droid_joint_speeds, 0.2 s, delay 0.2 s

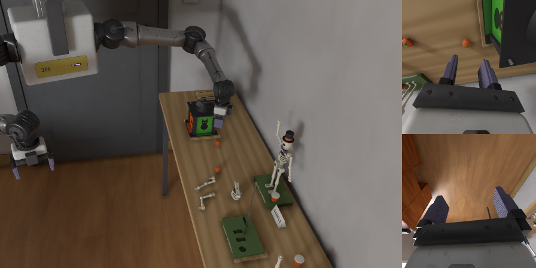R joints 82 37 -77 90 83 -98 52, 579 -203 268, 0 0 -100, 0 100 0, 94. L joints 46 81 -62 89 84 -75 57, 426 592 130, -1 -1 -100, -77 63 0, 44. Torso joints 381. Base. Camera 1611 -199 1166, -68 40 -62, 46 89 7

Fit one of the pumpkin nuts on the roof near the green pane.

[0.00, 0.00, 0.00, 0.00, 0.00, 0.00, 0.00, 0.00, -0.15, -0.15, -0.01, -0.21, -0.04, 0.17, 0.25, 0.53, -0.003, 0.000, 0.000, 0.00]
